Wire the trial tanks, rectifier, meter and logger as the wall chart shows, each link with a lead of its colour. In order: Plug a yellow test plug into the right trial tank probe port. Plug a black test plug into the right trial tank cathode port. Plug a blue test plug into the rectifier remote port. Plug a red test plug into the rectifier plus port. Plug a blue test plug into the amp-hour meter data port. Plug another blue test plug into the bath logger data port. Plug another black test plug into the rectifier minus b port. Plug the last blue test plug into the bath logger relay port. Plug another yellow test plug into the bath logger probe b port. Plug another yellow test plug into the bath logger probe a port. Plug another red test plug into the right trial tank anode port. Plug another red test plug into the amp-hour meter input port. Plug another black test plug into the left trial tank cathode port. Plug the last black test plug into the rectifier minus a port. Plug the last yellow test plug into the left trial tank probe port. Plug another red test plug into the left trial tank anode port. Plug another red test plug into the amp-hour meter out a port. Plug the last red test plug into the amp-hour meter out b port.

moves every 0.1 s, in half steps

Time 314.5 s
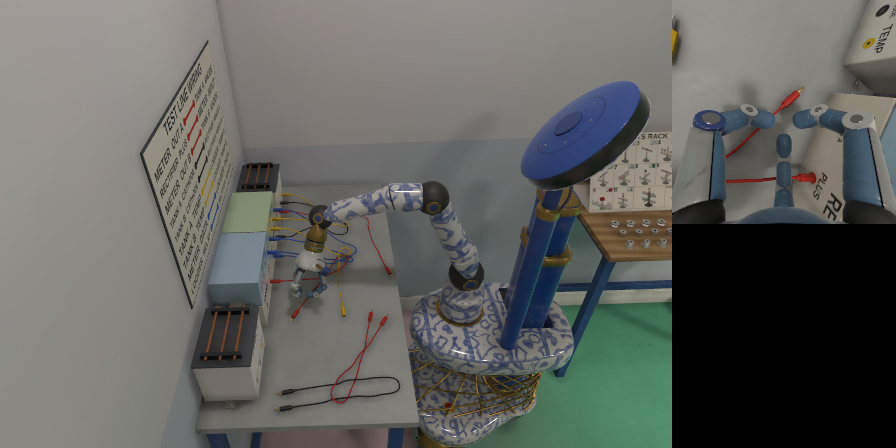C539 R468774503474586455404475507023t500481633i517510633m483510633e563703525

R496512495
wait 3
R500500500
hold
hold
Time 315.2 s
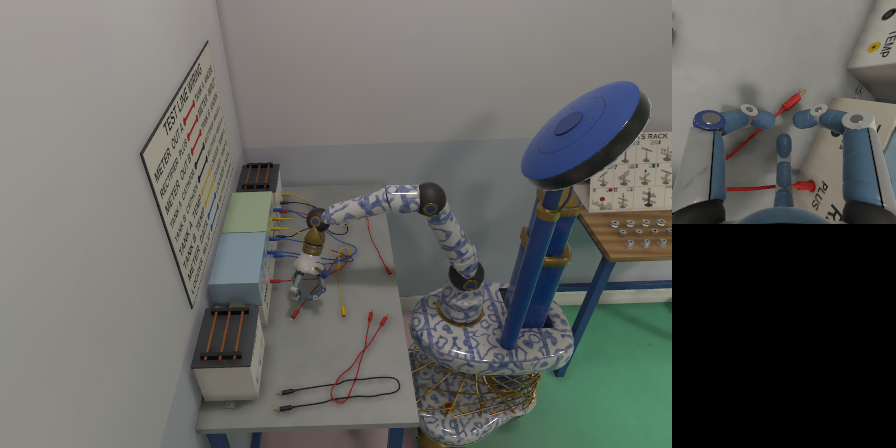C539 R468776502475586455403475505023t500481633i517510633m483510633e562703525

R498506492
R498514486
R496522480
R491526480
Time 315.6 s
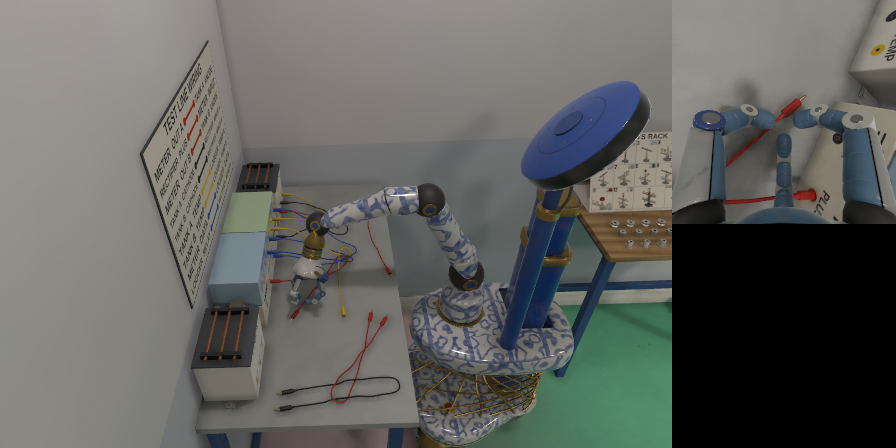C539 R467779499475586455403475505023t500481633i517510633m483510633e561704525

R489526485
R491520492
R495512497
hold
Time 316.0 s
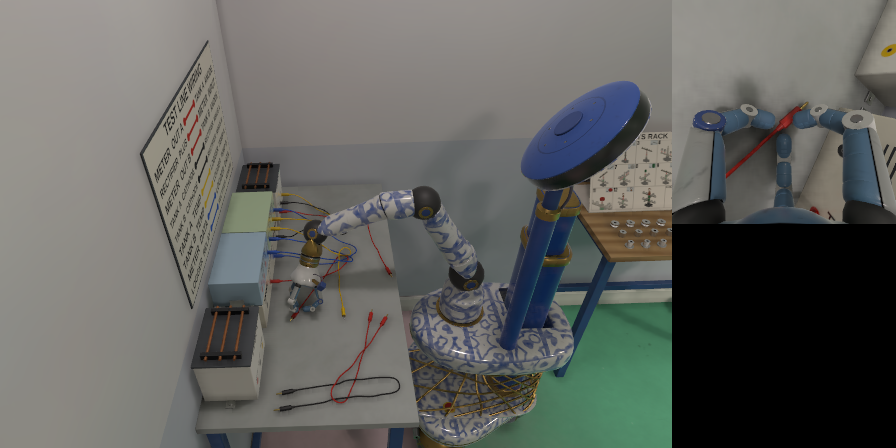C539 R465784497475586455403475505023t500481633i517510633m483510633e558705524

hold
hold
R498500501
R498504501
R496506501
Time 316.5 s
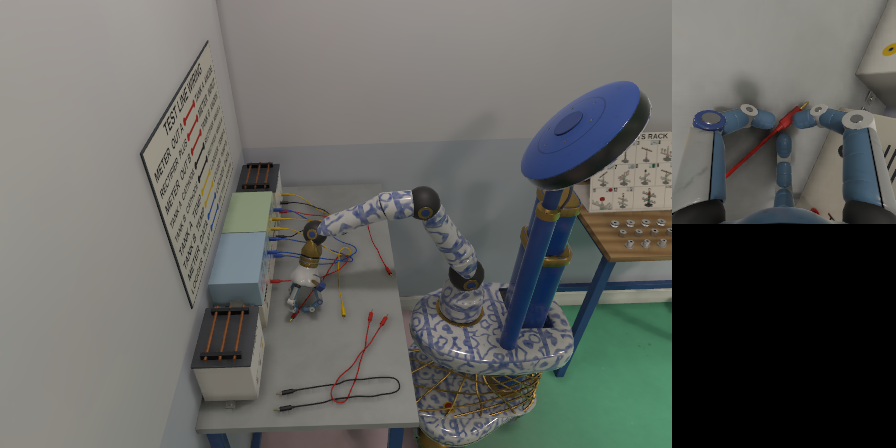C539 R465784497475586455403475505023t500481633i517510633m483510633e558706524

R496506501
R496506501
R496508501
R496508499
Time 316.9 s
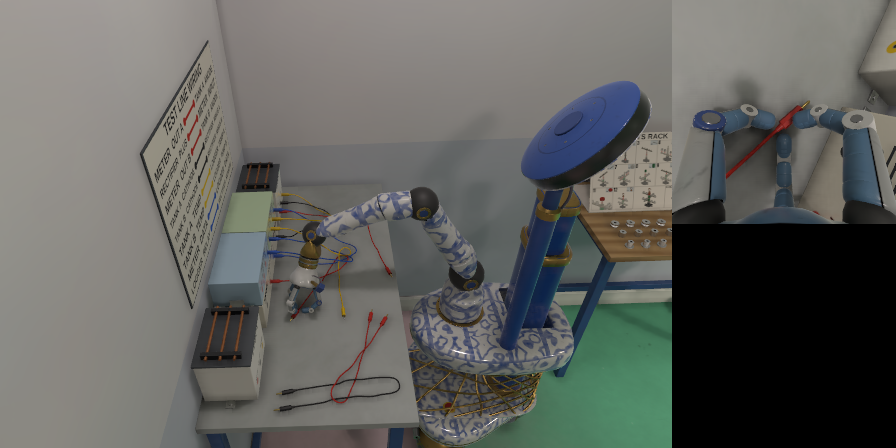C539 R464785497475586455403474505022t500481632i517510633m484509632e557706524

R500500500
hold
R502500499
hold
Rt500499501
Rm499500501
Rt500505501i496498500m503498501
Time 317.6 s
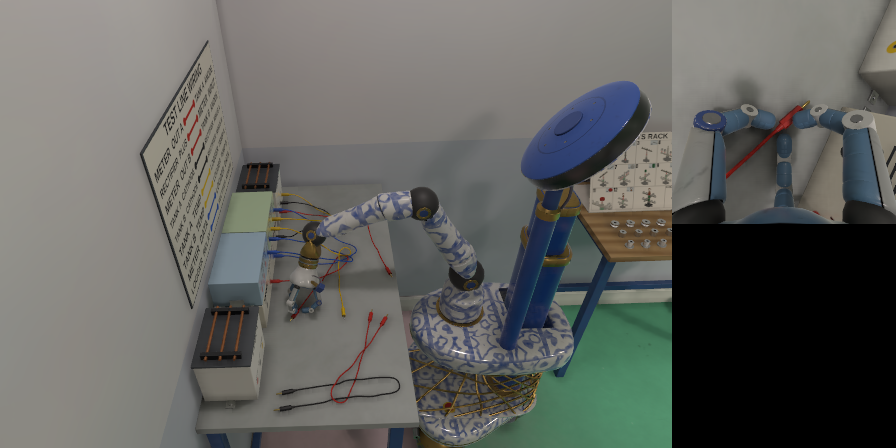C539 R464785497475586455403475505023t500481632i517510633m483510632e557706524

Rt500505500m504497500
Rt500505500i495497500m504497500
Rt500504500i495497500m505497500
Rt500504500i500500499
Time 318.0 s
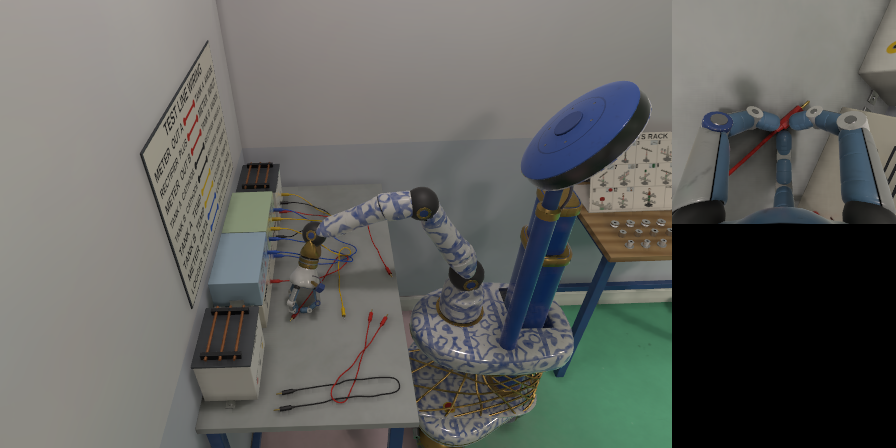C539 R464785497475586455403474505012t500487633i513507633m488507633e557706524

R500502500t500504500i501500500m505497500
Rt500505500i501501500m505497500
Rt500502498i496498498m503498497
Rt500502497i493496496m504497495
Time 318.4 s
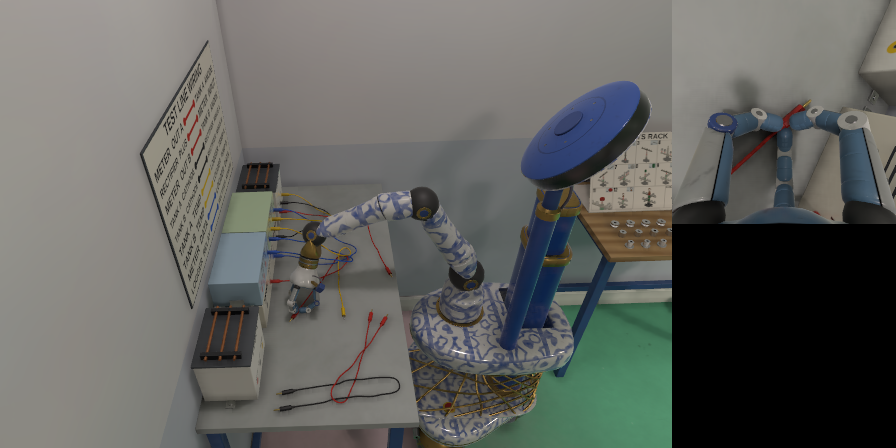C539 R464785497475586455403475505008t500490634i513508632m491506634e557706524

Rt500504497i492496497m506496495
hold
R500502500m506496496
R500504500t500505497i496497499m507495495
R500506500t500504497i498498500m505496496
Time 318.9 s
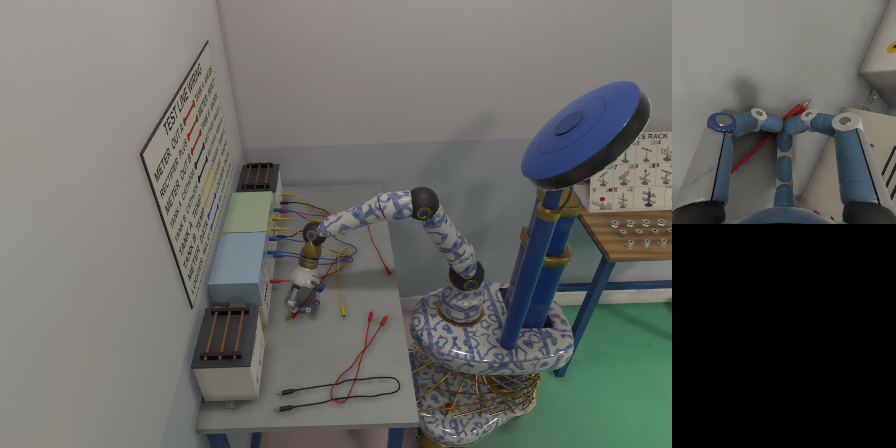C539 R464785497475586455404474505004t500490633i508505630m491506633e557706524

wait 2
R499502498
R499496498
R500486500
R500478500
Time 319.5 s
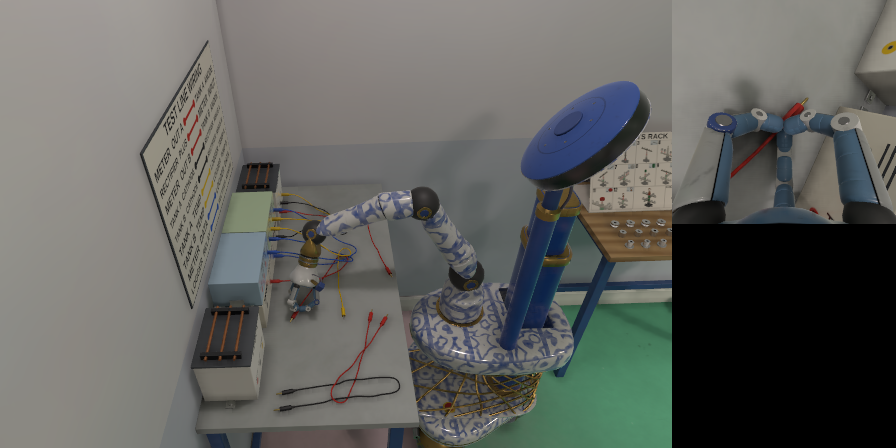C539 R464783497475586455403474505002t500490633i507504630m492506633e557706524

R500474500t500505497i497498499m506495495
R500474500i497498499m507495495
R500478500t500506496i496498498m508494494
R500488500
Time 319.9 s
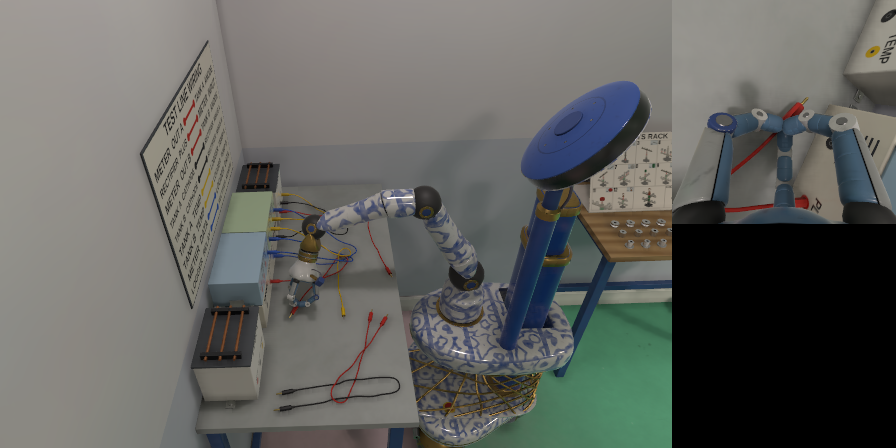C539 R464778497475586455403475505001t500491633i506503630m492506633e559705524

Rt500507496
R500500500
hold
R500494500498502501500t500508495i494496496m511492492
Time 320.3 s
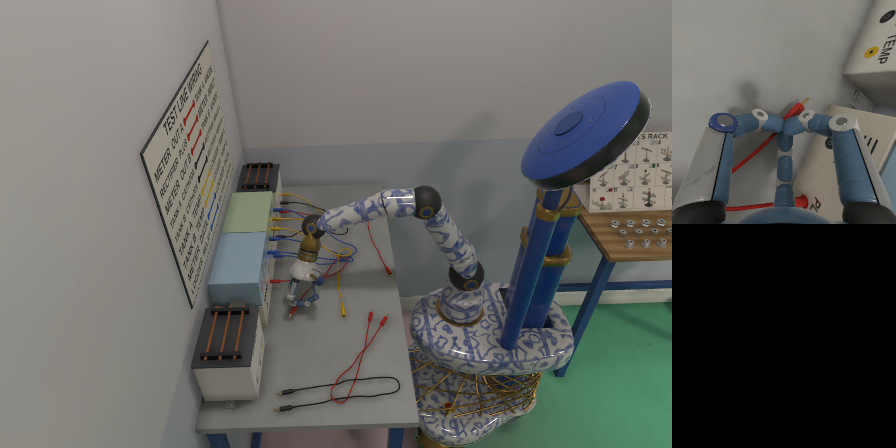C539 R464778497475586455403475505001t500491633i506503630m492506633e559705524

R501476502498508501500t500508494i494496495m511492491
R504458505499518503500i493496495
R506446506497536503500t500509494m511492491
R509444508493550504500
